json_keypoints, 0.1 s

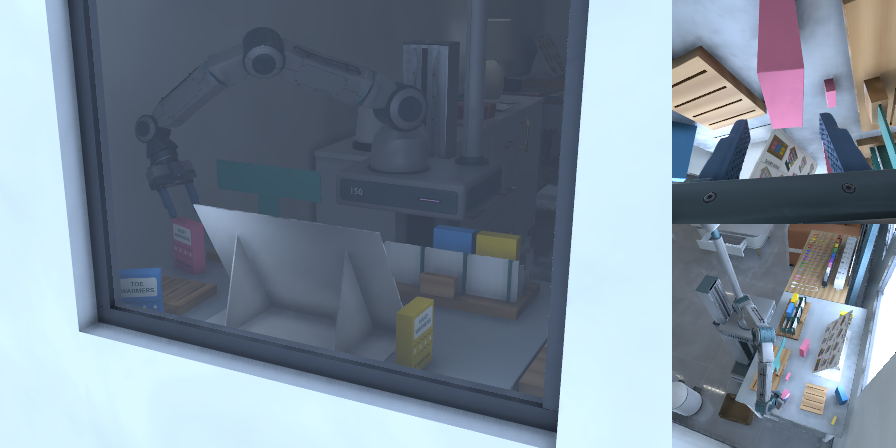R 441 -403 934, 20 54 -82, -94 34 0, 60. Base. Camera 2051 885 1507, -84 -45 -29, -47 88 -1
{"arm": {"points": [417.6, -467.5, 1032.0, 478.7, -416.1, 933.9, 403.3, -389.1, 933.7]}, "base": [0.0, 0.0, 0.000]}

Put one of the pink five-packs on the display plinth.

{"arm": {"points": [416.8, -466.6, 1008.4, 478.2, -415.2, 910.3, 402.2, -388.1, 910.1]}}
